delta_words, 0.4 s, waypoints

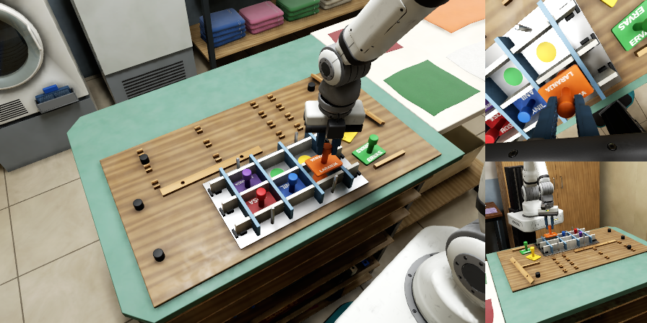R 157 592 524, 0 100 0, 100 0 -3, 20. Base. Camera 719, -4 77 64, 100 5 0

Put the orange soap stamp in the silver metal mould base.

R down 3 tipaway 0 close 10 B500500500
